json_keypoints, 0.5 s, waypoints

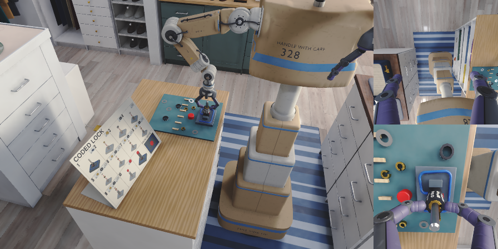R 12 -399 82, -1 0 -100, 4 100 0, 30, tips 0 -25 129, 0 22 130. L 396 82 616, 1 0 -100, 0 -100 0, 126, tips 0 75 146, 0 -74 147. Base. Camera 1119 -258 1062, -69 -16 -70, -22 98 -1
{"right": {"points": [12.9, -398.4, 201.9, 10.9, -423.4, 81.9, 13.1, -373.7, 81.8], "thumb": [0.0, -24.7, 129.4], "index": [0.0, 21.6, 130.1]}, "left": {"points": [394.5, 82.4, 736.0, 395.9, 9.3, 616.0, 396.2, 155.4, 616.0], "thumb": [0.0, 74.5, 146.0], "index": [0.0, -74.1, 146.5]}, "base": [0.0, 0.0, 0.000]}

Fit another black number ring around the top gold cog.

{"right": {"points": [14.1, -399.1, 207.3, 11.8, -428.6, 87.4, 14.5, -369.7, 87.3], "thumb": [0.0, -30.0, 130.5], "index": [0.0, 25.9, 130.5]}, "left": {"points": [394.7, 82.3, 736.0, 396.0, 9.3, 615.9, 396.4, 155.4, 616.0]}}
